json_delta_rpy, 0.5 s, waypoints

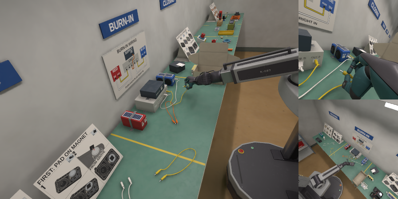R 665 -240 76, 48 -11 -87, 34 -89 29, 0, tips 19 37 104, 20 56 104, 7 33 70, -8 28 64, -17 31 56. Base. Camera 565 873 785, 29 -76 -58, -96 -25 -15

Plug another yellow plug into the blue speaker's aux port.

{"arm": {"position": {"x": 41.0, "y": -110.5, "z": -9.2}, "rotation": {"roll": -0.9, "pitch": -5.3, "yaw": -27.7}, "thumb": {"thumb_x": 1.6, "thumb_y": 13.9, "thumb_z": -9.9}, "index": {"index_x": 1.2, "index_y": -11.6, "index_z": -7.6}, "middle": {"middle_x": 0.0, "middle_y": 0.2, "middle_z": -0.4}, "ring": {"ring_x": -0.4, "ring_y": 0.1, "ring_z": -0.8}, "little": {"little_x": 0.1, "little_y": 0.1, "little_z": 1.2}}, "base": {"forward": -0.2, "left": -0.5, "turn_left": 0.0}}
